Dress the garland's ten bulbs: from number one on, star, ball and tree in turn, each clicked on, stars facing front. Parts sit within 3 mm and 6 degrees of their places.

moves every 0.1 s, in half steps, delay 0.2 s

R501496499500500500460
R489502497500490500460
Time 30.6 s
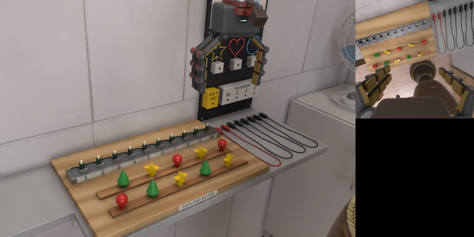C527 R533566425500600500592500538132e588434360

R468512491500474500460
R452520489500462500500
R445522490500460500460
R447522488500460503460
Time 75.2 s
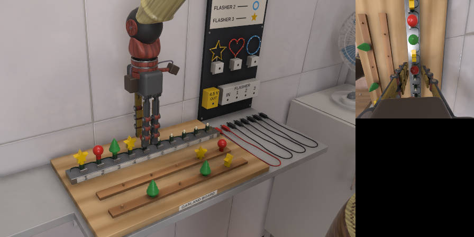C527 R486607442500600500442500582040e546469389

R511428455
R524464409500500500500
R525492384
R525502381
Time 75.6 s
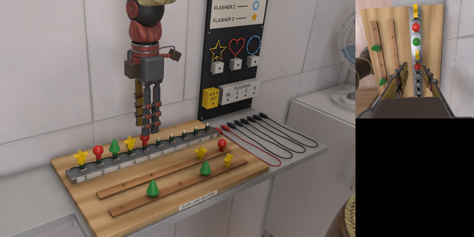C527 R487597436500600500443500582042e550463385

R527510383
R526514388
R524514401
R520514420
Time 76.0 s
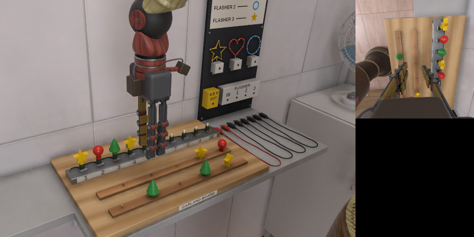C527 R491598412500600501443499582043e554455372

R513514454
R507516483
hold
Re482504510
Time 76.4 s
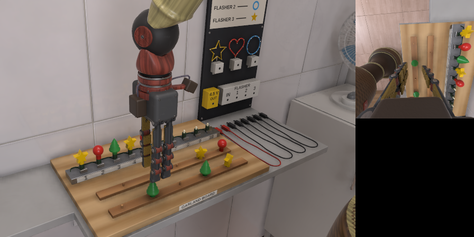C527 R494602399500600501443499582043e554452365

hold
hold
R503536497
R501572499
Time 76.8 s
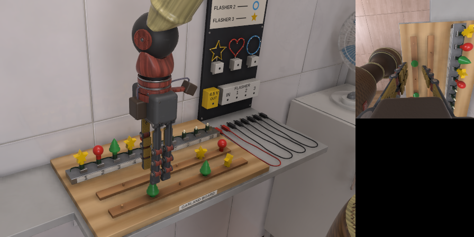C527 R494603399500600500443500582043e553453366

R503576497
R499544501
R504514499
R506500498
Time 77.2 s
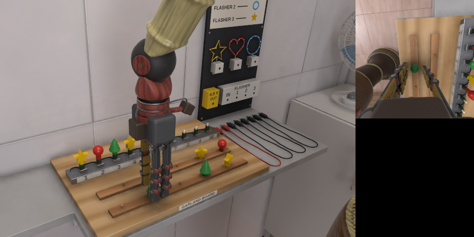C527 R494615399500600500443500582043e547459369

hold
R501498499499500501473
hold
R503498500500500500500
